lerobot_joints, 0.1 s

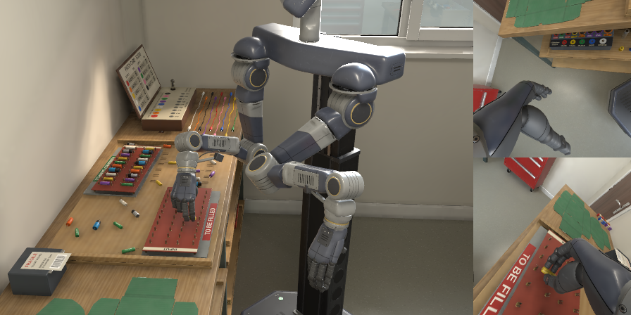R joints 11 2 -11 109 26 -84 -42, 413 -122 71, -1 0 -100, 70 71 -1, 7, tips 15 34 124, 24 57 125, 6 56 125, -10 42 59, -22 41 54. L joints -20 55 84 109 -46 -104 -79, 342 380 134, -42 0 -91, -91 0 42, 96, tips 15 12 123, 21 -106 124, 4 -106 125, -13 -107 122, -28 -104 102. Torso joints 682. Base. Camera 1194 1031 965, -58 -68 -44, -76 65 -1
{"right_j1.pos": 11.1, "right_j2.pos": 2.1, "right_j3.pos": -10.8, "right_j4.pos": 109.2, "right_j5.pos": 25.9, "right_j6.pos": -84.3, "right_j7.pos": -41.8, "right_grip.pos": 7, "right_thumb_x.pos": 15.2, "right_thumb_y.pos": 34.2, "right_thumb_z.pos": 124.5, "right_index_x.pos": 23.6, "right_index_y.pos": 56.9, "right_index_z.pos": 124.9, "right_middle_x.pos": 5.8, "right_middle_y.pos": 55.9, "right_middle_z.pos": 124.8, "right_ring_x.pos": -10.1, "right_ring_y.pos": 41.6, "right_ring_z.pos": 59.2, "right_little_x.pos": -21.9, "right_little_y.pos": 40.8, "right_little_z.pos": 53.7, "left_j1.pos": -19.7, "left_j2.pos": 55.3, "left_j3.pos": 83.7, "left_j4.pos": 108.7, "left_j5.pos": -45.7, "left_j6.pos": -103.6, "left_j7.pos": -79.5, "left_grip.pos": 100, "left_thumb_x.pos": 15.0, "left_thumb_y.pos": 12.0, "left_thumb_z.pos": 123.1, "left_index_x.pos": 21.1, "left_index_y.pos": -105.7, "left_index_z.pos": 124.2, "left_middle_x.pos": 4.0, "left_middle_y.pos": -106.2, "left_middle_z.pos": 125.3, "left_ring_x.pos": -12.6, "left_ring_y.pos": -106.9, "left_ring_z.pos": 121.5, "left_little_x.pos": -28.1, "left_little_y.pos": -104.4, "left_little_z.pos": 102.2, "t1.pos": 682.0, "forward.pos": 0.0, "left.pos": 0.0, "turn_left.pos": 0.0}

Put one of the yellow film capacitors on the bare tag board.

{"right_j1.pos": 11.1, "right_j2.pos": 2.1, "right_j3.pos": -10.8, "right_j4.pos": 109.2, "right_j5.pos": 25.9, "right_j6.pos": -84.3, "right_j7.pos": -41.8, "right_grip.pos": 0, "right_thumb_x.pos": 15.4, "right_thumb_y.pos": 40.4, "right_thumb_z.pos": 122.6, "right_index_x.pos": 22.7, "right_index_y.pos": 54.5, "right_index_z.pos": 124.1, "right_middle_x.pos": 5.5, "right_middle_y.pos": 52.5, "right_middle_z.pos": 123.2, "right_ring_x.pos": -10.3, "right_ring_y.pos": 41.8, "right_ring_z.pos": 59.5, "right_little_x.pos": -21.6, "right_little_y.pos": 40.9, "right_little_z.pos": 53.6, "left_j1.pos": -19.7, "left_j2.pos": 55.3, "left_j3.pos": 83.7, "left_j4.pos": 108.7, "left_j5.pos": -45.7, "left_j6.pos": -103.6, "left_j7.pos": -79.5, "left_grip.pos": 100, "left_thumb_x.pos": 15.0, "left_thumb_y.pos": 12.0, "left_thumb_z.pos": 123.1, "left_index_x.pos": 21.1, "left_index_y.pos": -105.6, "left_index_z.pos": 124.2, "left_middle_x.pos": 4.0, "left_middle_y.pos": -106.2, "left_middle_z.pos": 125.3, "left_ring_x.pos": -12.6, "left_ring_y.pos": -106.9, "left_ring_z.pos": 121.5, "left_little_x.pos": -28.2, "left_little_y.pos": -104.4, "left_little_z.pos": 102.2, "t1.pos": 682.0, "forward.pos": -0.1, "left.pos": 0.1, "turn_left.pos": 0.0}
